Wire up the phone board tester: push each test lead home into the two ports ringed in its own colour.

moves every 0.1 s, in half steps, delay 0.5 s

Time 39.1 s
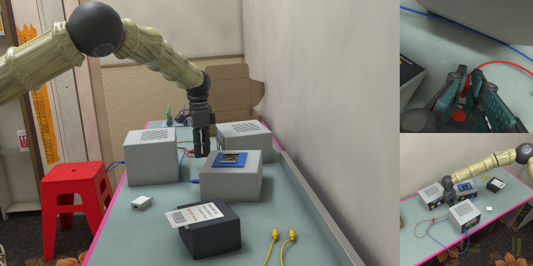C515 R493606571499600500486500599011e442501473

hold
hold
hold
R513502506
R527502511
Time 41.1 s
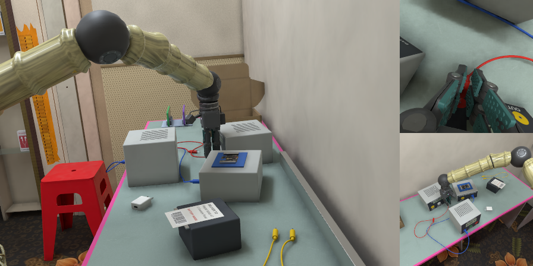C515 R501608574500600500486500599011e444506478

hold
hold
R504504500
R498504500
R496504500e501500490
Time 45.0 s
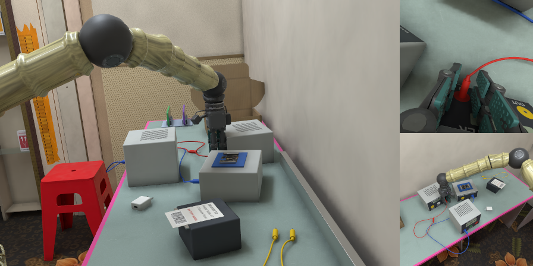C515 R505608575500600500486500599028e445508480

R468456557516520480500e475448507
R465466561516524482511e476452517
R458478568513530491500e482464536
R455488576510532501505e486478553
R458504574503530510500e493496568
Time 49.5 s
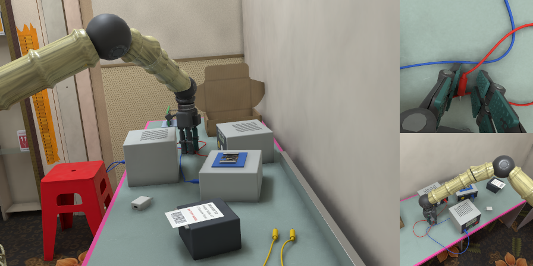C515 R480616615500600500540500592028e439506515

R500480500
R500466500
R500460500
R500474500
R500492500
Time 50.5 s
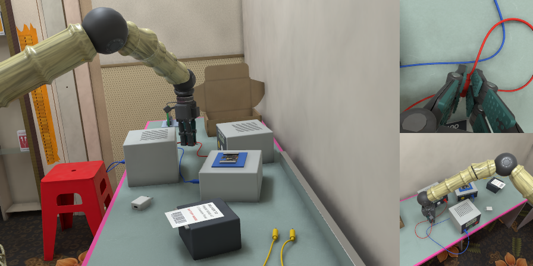C515 R480609615499600500540500592011e438502514

R422448499523494492500e483438438
R420450493529492493500e484442422
R421454489531490491500e483446418
R421458485533490492500e481448419
R420462479533490492500e474448423
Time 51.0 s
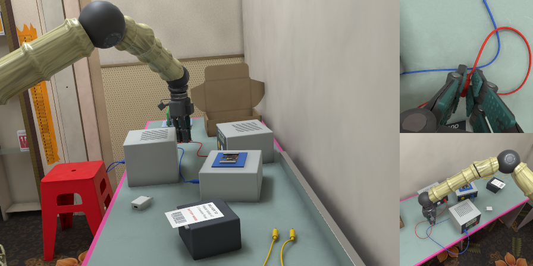C515 R471602616503600506539494592011e436495509

R417466469531490491500e468448426
R412470460527488491500e461444433
R410476454517486492500e458446447
R413482446507486495500e457450455
R418492439500486496500e458458457
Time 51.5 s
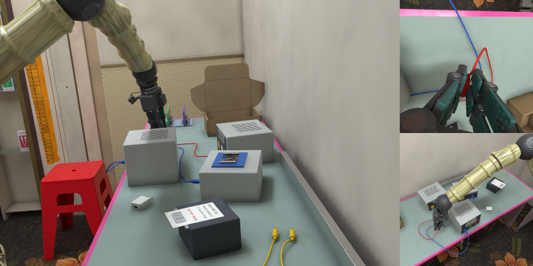C515 R449590613510593535529463589011e429478488

R423498431494486495500e462464458
R430506424488488497500e473476457
R438514421480488498500e484488458
R450522420472488499500e496500467
R460526421466490502500e502506478
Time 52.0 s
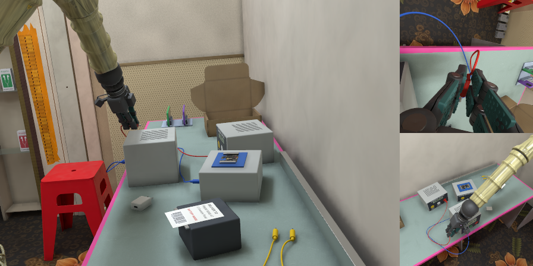C515 R425584599511586550515449585011e417463474

R472528425463492504500e509510489
R482532426463492506500
R495542421465490506500
R507550416467490506500e521522496
R521554418473492505500e526528487
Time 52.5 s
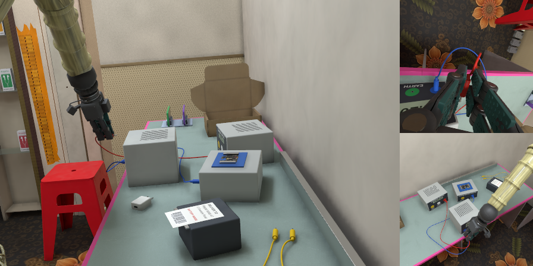C515 R409588577508594534504466594011e412459464

R530552427479494504500e526530483
R532544445488496503500e522528482
R528532463494498501500e516520486
R518516482e509510493
R507504495
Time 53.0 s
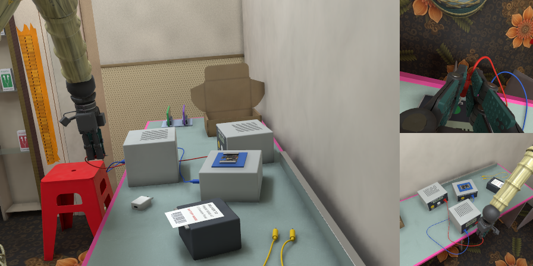C515 R409601554501600505496495600011e416464461

hold
hold
R516500504
R531500507498498500500
R535500510
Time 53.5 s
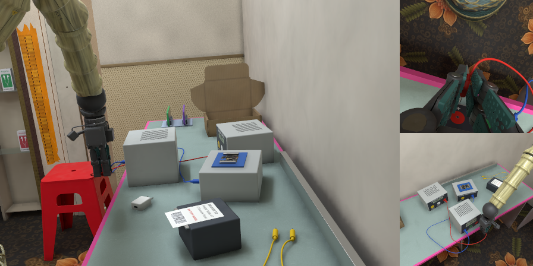C515 R414607547500600501495499600011e420469457

R529500509e510514497
R517498506500498500500e507512495
hold
hold
hold
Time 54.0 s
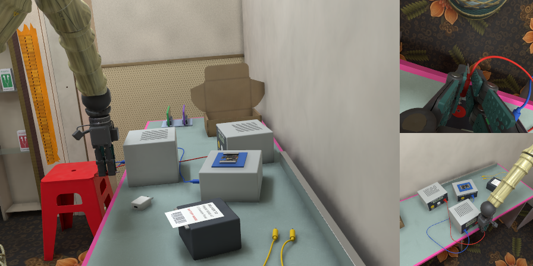C515 R419607548500600500494500600011e421470458

R504500500
R508500499
R512504499
R514508502
R510506501
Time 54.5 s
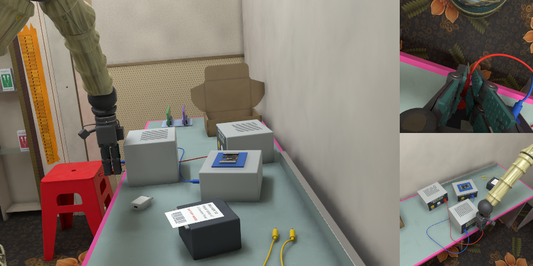C515 R422607549500600500493500600011e422471457

R512502501
hold
hold
hold
R508498501
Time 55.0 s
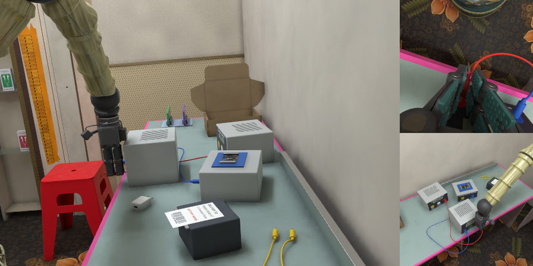C515 R424608549500600499493500600011e423473457

R514498502
R520498502
R524500503
R522498504
hold
hold
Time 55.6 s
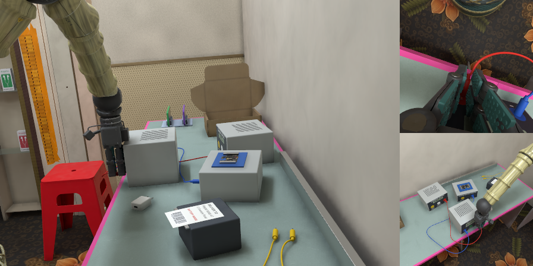C515 R425608549499600499493500600011e423473457

R510500505
hold
R510500505
R511500505
hold
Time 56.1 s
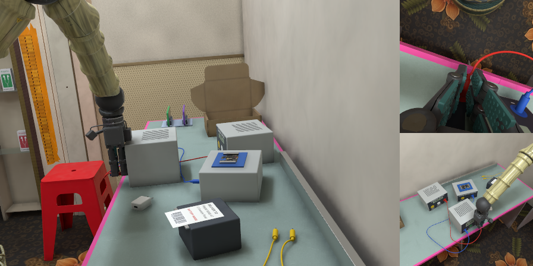C515 R428608548500600500493500600011e423473457

hold
R513500506
R515500506e506510497
Re507510495
hold
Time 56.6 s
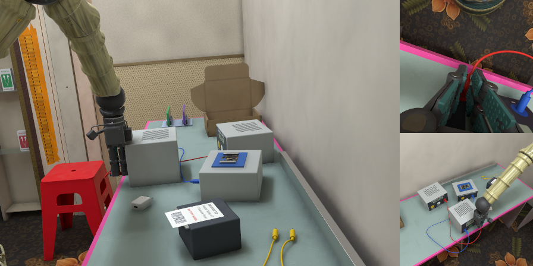C515 R428608548500600499493501600011e423473457

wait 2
R506500503500502500514
R500498502
hold
R498500502
R494500499
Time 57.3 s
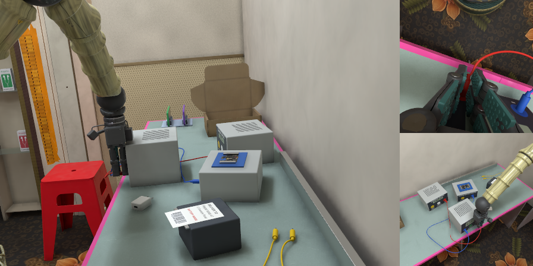C515 R428608548500600500492500600011e424474456

R490500499
R492500501
hold
hold
hold
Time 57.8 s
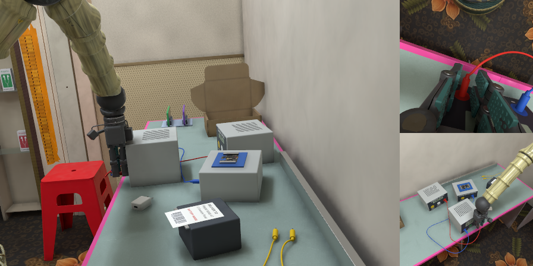C515 R428608548500600500493500600025e423473456

R500500498500496500500
R500500498500494500475
R500500500500496500500
hold
hold
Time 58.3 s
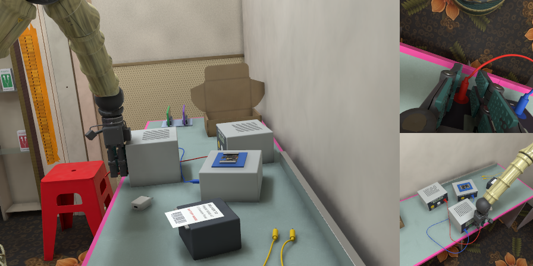C515 R427608548500600500493500600025e423473457

hold
R502498500
R506498501
R510498501
R514500502
R516500502
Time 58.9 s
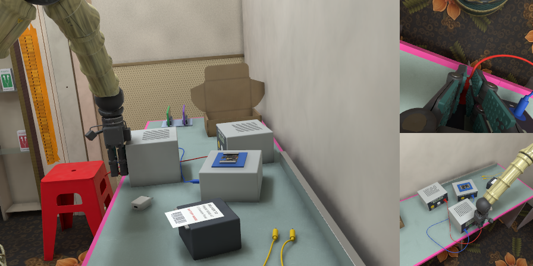C515 R427608548500600500490501600011e423473456

hold
hold
hold
R504500502e500500500
R498500502
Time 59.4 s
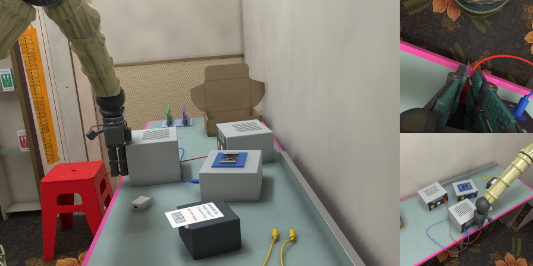C515 R427608548499600499490501600011e424474456

R496500502500498498500
hold
hold
R498500502500500500517
R500500502
hold
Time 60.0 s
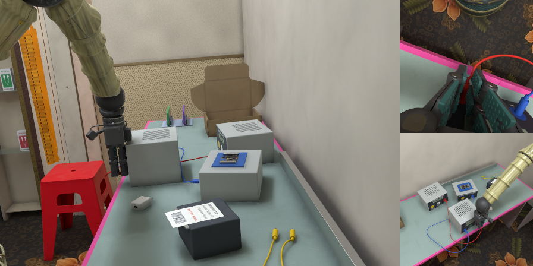C515 R427608548500600499491501600011e424474456

R500496500
R488474497502498500500
R474450495
R467426488500496496500e462468460
R470414483499490494500e452466446
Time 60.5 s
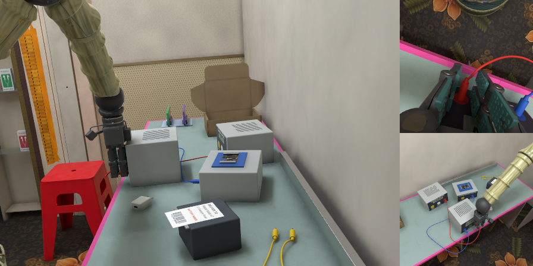C515 R427608548500600499490501600028e424474457

R487410470499488492500e445470430
R507412454499486488500e443478417
R530422443498484484500e447488412
R549436437494482479500e453500416
R564454435492482477500e459504429
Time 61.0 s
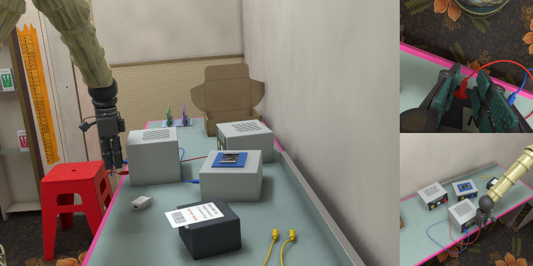C515 R422595546503600500487500599028e415467447

R572466433489482475500e464504444
R573476436485480472500e472502461
R575484440483480472503e477502471
R575490442481482476500e484500480
R575494442478482478504e490502485
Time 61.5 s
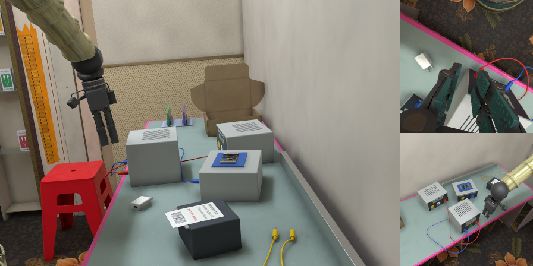C515 R429575532517598500473505596028e401465424

R579498440475480485500e496508483
R583502437475478491503e500516482
R588506435478478498500e504520478
R588510435480478502503e510522481
R585514437479478506500e514524485
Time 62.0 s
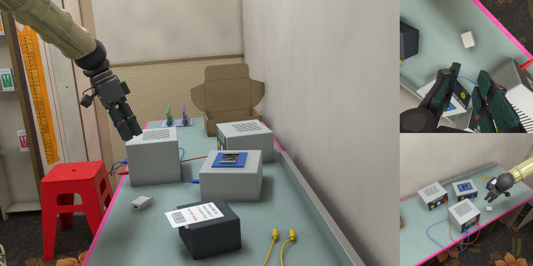C515 R449569515540591492460526588033e396467414

R585516439479478508500e515526488
R585518439483478510500e517530488
R583524439488478515504e522534486
R583528441494478521500e526542485
R583530441495478524500e530548485
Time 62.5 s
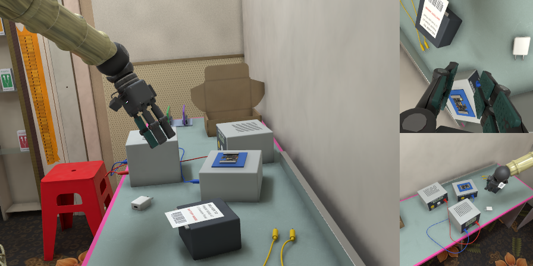C515 R472571498545587483444543571040e397473408

R581532442499480526500e534552488
R577534444505480527500e537552494
R577538444509480527500e539556496
R575540444509482525500e542558503
R572546446510484523500e545558511
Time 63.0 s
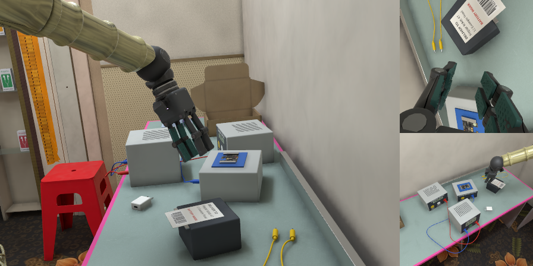C515 R495577481535592482424539552044e404484404

R572548448510484519500e546556517
R566552451508486515500
R559552454507490511500
R546546463506492505500
R531534473502494500500
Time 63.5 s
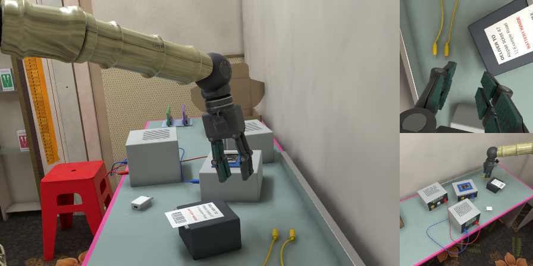C515 R516588465512599492408514538044e415499405

R513516487
hold
hold
hold
hold
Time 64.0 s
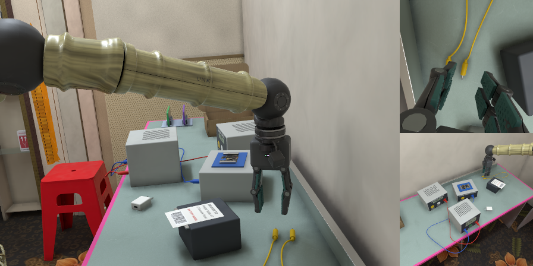C515 R532602452499600501404499528044e425511410

hold
R494518497500496502491
R488534497500494502484
R489544495500494500500
R490544495500494498500e500522486
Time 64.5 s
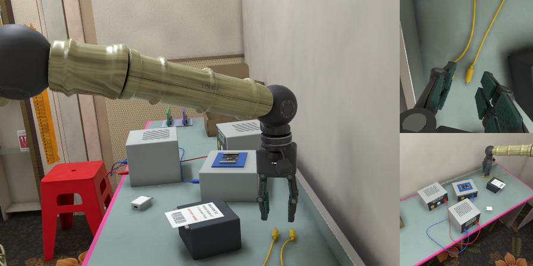C515 R533603452500600500404500527044e425511411

R492538497500496500500
R496530500500498500500
R498516502
R498502502
hold
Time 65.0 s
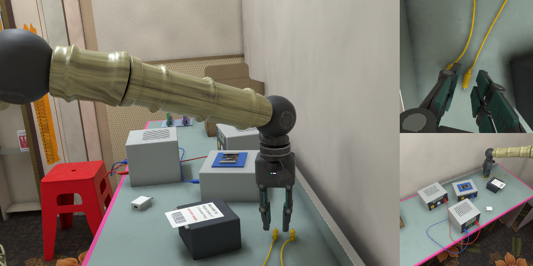C515 R531611451499600500403499523028e426514409

hold
hold
R500500502500500500472
hold
hold
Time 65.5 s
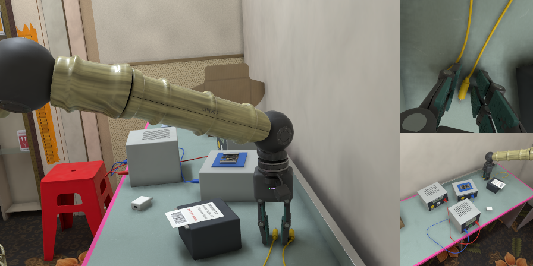C515 R531616450500600500402500522028e426516409

hold
R498496500
R498488500
R500476500
R500464502
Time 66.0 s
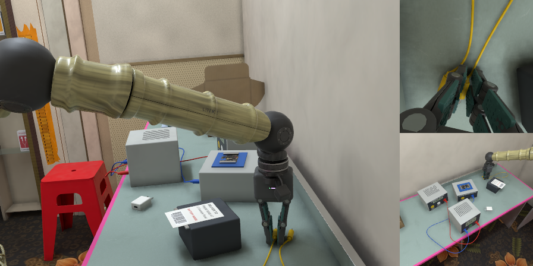C515 R531616450500600500402500522011e426516409

R498460502
R498474502
hold
hold
hold
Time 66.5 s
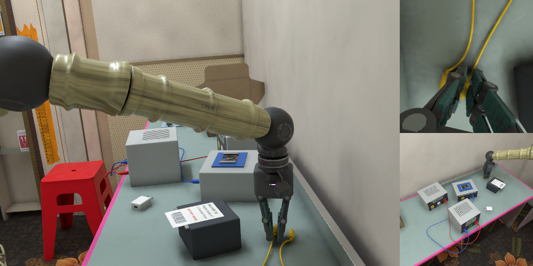C515 R531612450500600500402500522011e425514408

hold
R490486521500504498500
R479472542501510494500e487482493
R467458565500518486500e477468487
R459450578500528478500e469454487
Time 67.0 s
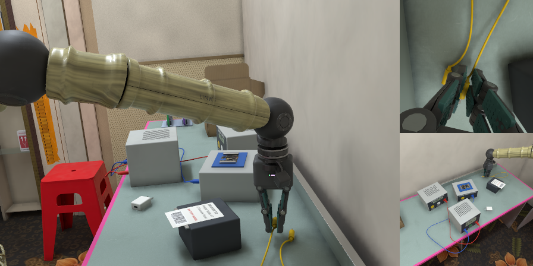C515 R531609450500600500402500522011e425513408

R456446588503536472500e463444488
R454448592509544469500e464444494
R454452592515548469500e468444502
R456456590519552474500e474444513
R454458590524554486500e485448527
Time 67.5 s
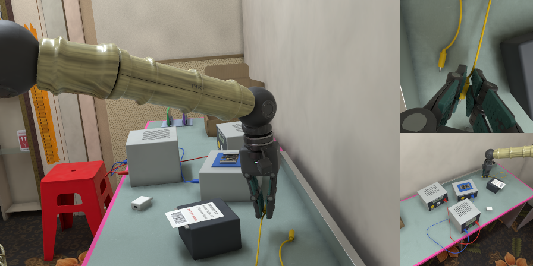C515 R525601463510599499407510536011e420505406

R451458595526556497500e494450538
R451458597526558503500e499452546
R449462599525558509500e504456553
R449468599522556521500e513462564
R449472599517554530500e520468573
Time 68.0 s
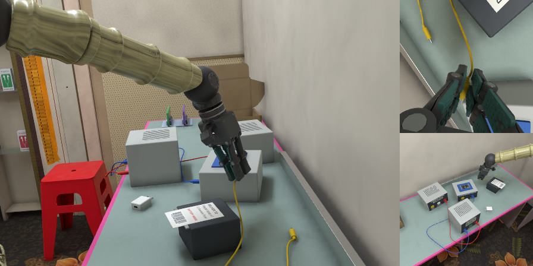C515 R512588488535594502438522575011e412489409

R447478599510550535500e527474583
R447482599504546537500e528478590
R449492595501538530500e526484589
R454500588497528524500e523488583
R464504569498518516500e517492564
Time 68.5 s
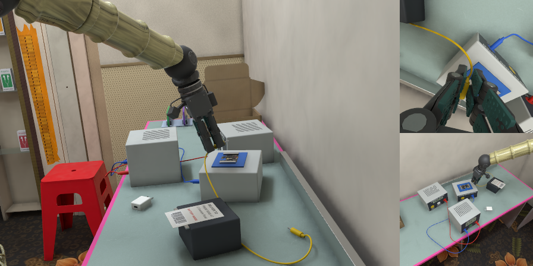C515 R498578515524597504485499599011e414477426

R474510550499512508500e511496543
R485530527
R495552508
R500568500
R502576500e525528511
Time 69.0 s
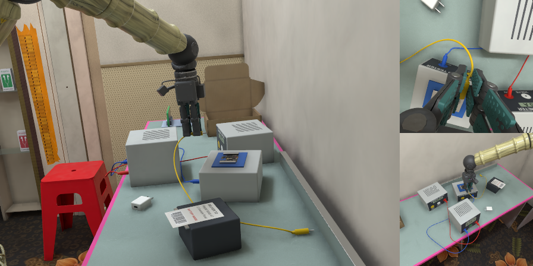C515 R484577540500600500519500598011e420472449

R500578500e527532511
R498572500e523528513
R498560500e519522512
R498544500e513516509
R500524500
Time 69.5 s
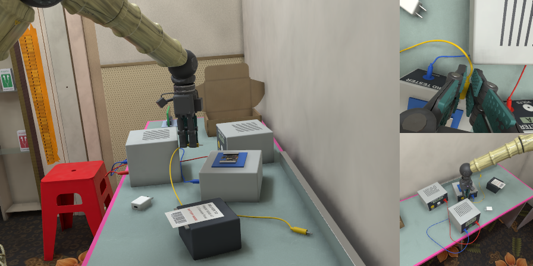C515 R483592542500600500520500598011e425476455

hold
hold
hold
R506502505
R509504507500502500500
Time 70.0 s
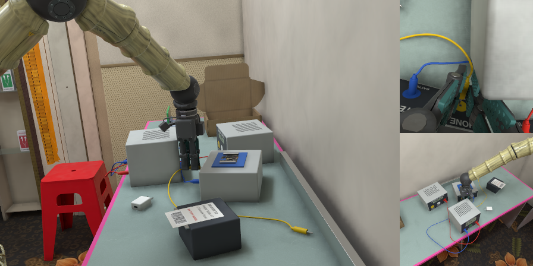C515 R483606542500600500520500598011e430482458

R508504505
hold
hold
hold
hold
R502498500
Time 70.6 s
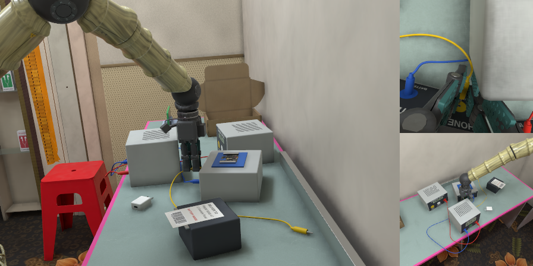C515 R485607543500600500521500598011e431483459

R506498501
R510502501
R512506499
R510506497
R508502499
hold
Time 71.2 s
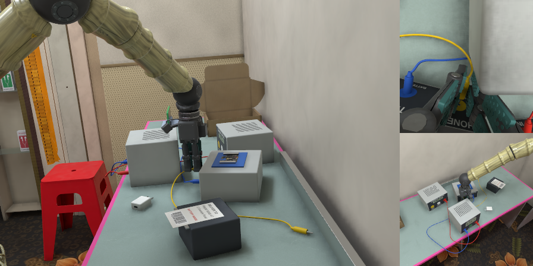C515 R486607543500600500521500598011e431483459

hold
hold
R506500499
R512498497
R518498498
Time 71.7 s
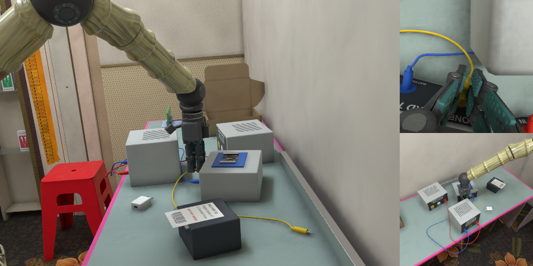C515 R488608543500600500521500598011e432484459

R520500498
R514500498
hold
R512500499
hold
hold
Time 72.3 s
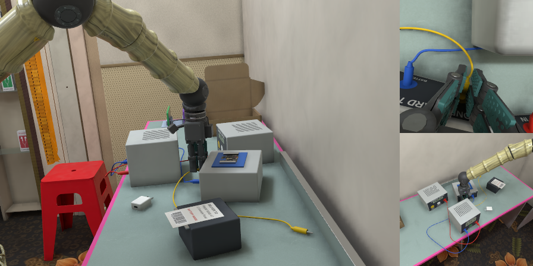C515 R490607542499600500521500598011e432485460

R504500500e498500496
R498500502e496496496
R496500502e498496500
Re500498500
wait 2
R498498502500500500517
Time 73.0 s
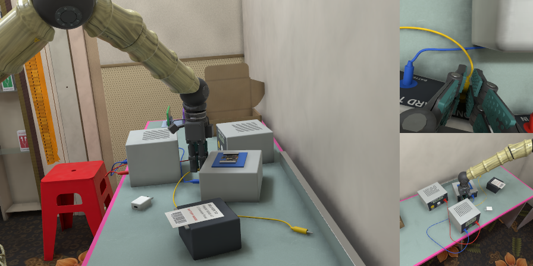C515 R490608542500600500521500598011e432485459

R500498502
hold
R500496500
R490474501
R482448502500502498500
R484420500503504494500e466460476
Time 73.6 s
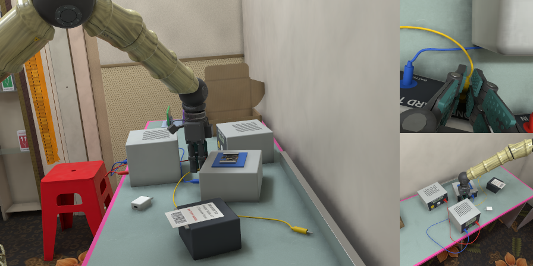C515 R490607542500600500521500598025e432485459

R492404495503504490500e460456465
R504400484506506485500e452452459
R511402473506508481500e447450452
R523412456506510479500e446458446
R535426441507510477500e448468442
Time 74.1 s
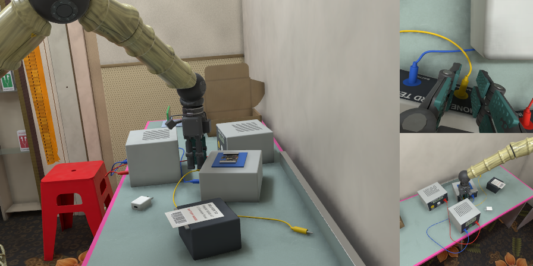C515 R487600543501600501522499598028e427479456

R546452429507510477500e456480443
R555472418506512479505e466490446
R558492416504514482500e479502455
R560508416501514488505e492512465
R560522416499514494500e503518472
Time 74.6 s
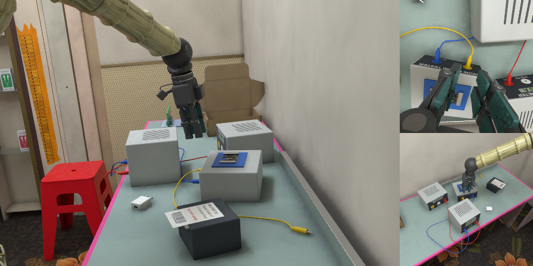C515 R491574535519598506528489595028e413467442

R558530416498514498504e511524475
R555534420498514500500e517530478
R557538420498514504500e522536480
R555542422499514510500e530544485
R553546423498514518500e536552488
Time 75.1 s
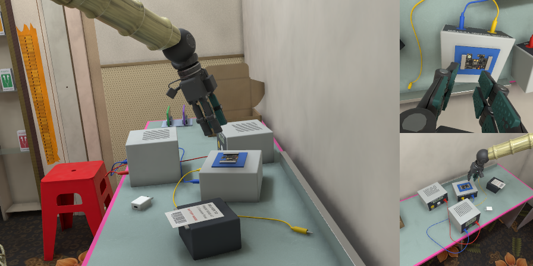C515 R506570512535594507536480591037e409469429

R552546425500512522500
R552548425499510524503
R550550427499510524500e547564509
R550550427499510524500e547568511
R548550429500508520500e547566515
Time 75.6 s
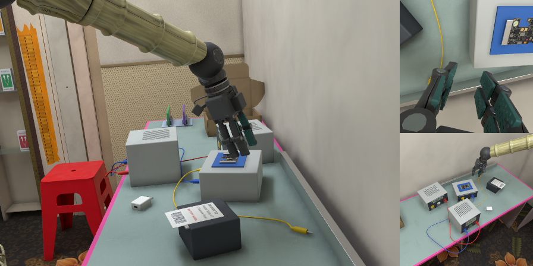C515 R522580489530595502549483585041e416480424

R546548433500506516500e540562517
R536538448499504508500e529550511
R524526462500502502500
R512510481
hold
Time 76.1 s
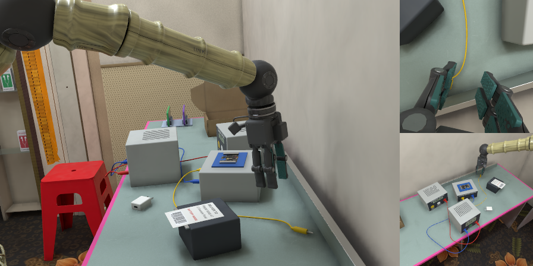C515 R536594468506600500560496580044e429498426

R500498502
hold
R498502502498500500491
R498516504498498500500
R497534508500494500484
